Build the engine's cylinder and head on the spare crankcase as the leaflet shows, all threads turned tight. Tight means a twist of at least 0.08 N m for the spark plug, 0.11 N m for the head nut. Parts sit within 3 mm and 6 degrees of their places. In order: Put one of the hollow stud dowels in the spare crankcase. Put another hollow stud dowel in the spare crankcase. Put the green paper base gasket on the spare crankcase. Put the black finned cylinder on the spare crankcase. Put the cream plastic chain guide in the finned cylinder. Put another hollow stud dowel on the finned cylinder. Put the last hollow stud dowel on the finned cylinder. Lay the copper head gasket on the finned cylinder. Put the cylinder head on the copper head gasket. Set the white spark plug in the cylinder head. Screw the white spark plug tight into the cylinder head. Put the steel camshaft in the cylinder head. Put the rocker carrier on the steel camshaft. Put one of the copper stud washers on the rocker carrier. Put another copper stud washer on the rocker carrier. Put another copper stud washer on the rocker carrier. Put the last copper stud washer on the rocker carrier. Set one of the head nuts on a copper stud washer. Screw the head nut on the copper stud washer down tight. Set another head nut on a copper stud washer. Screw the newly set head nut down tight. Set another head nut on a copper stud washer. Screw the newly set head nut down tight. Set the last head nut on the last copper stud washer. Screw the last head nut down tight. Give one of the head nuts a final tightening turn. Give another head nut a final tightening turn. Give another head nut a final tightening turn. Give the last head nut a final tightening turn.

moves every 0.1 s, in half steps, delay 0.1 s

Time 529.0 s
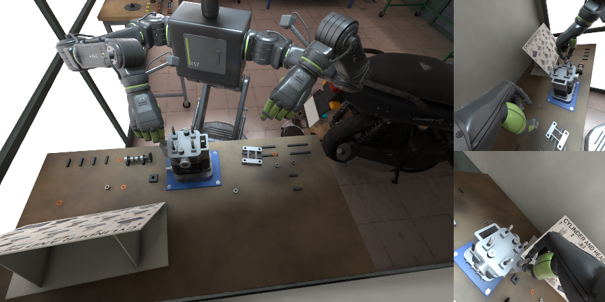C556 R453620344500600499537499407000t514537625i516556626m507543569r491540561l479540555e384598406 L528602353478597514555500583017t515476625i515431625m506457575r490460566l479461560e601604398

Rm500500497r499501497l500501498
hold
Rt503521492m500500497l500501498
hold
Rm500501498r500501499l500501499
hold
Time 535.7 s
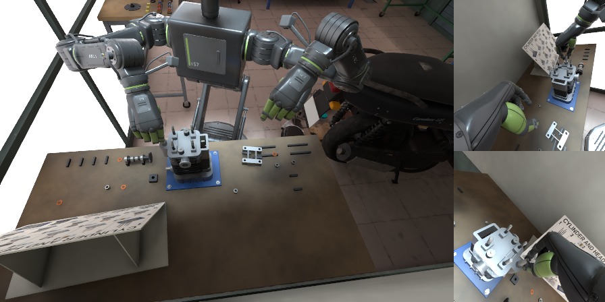C556 R453620343500600498537498407000t512538625i516554625m507545570r490541562l479540556e384598406 L528602353478597514555500583017t515476625i515431625m506457575r490460566l479461560e601604399

Rt509518493
Rt501497500i498503500
Rt501493500i499507500
Ri500507500
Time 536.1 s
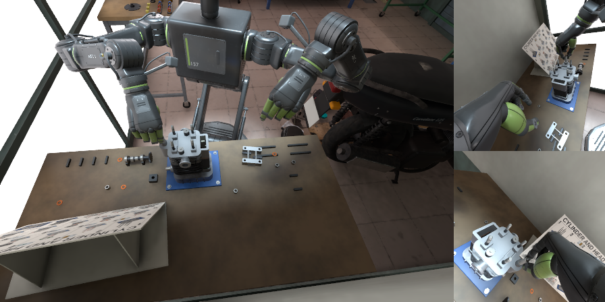C556 R453620343500600498537499407000t513538625i516555626m507545570r490541562l479540556e384598407 L528602353479597514555500583017t515476625i515431625m506457575r490460566l479461560e601604399

Rt498496500i503504500
Rt493501500i507500500
Rt490505500i509496500
Rt492506500i508494500
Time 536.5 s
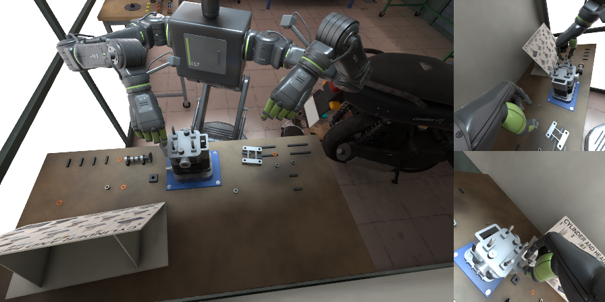C556 R454620344500600499537499407004t509533625i521560626m507545570r490541562l479540556e384598406 L528602353478597514555500583017t515476625i515431625m506457575r490460566l479461560e601604399

Rt499508499i502492499
Rt509512499i496488497
Rt514515498i493484495
Rt515508499i495489496
